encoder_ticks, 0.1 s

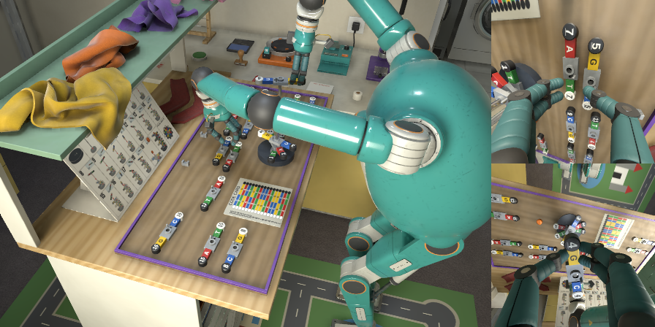R joints 142 59 -80 114 121 -85 -18, 375 -38 302, 9 9 -99, -25 97 6, 13, tips 0 -15 145, 12 15 146, -12 15 146. L joints 116 26 -97 45 -57 88 38, 572 19 69, -27 -8 -96, 96 -5 -27, 29, tips 0 24 145, 12 -22 146, -12 -22 146. Torso joints 417. Base. Camera 185 1049 930, 23 -72 -66, -95 -30 0
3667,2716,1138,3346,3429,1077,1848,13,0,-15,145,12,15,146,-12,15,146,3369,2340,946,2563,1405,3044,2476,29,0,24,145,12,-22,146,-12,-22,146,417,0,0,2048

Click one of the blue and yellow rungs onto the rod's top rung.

3654,2716,1134,3363,3413,1092,1857,0,0,7,134,12,-2,139,-12,-2,139,3369,2339,946,2562,1405,3044,2475,29,0,24,145,12,-22,146,-12,-22,146,417,0,0,2048
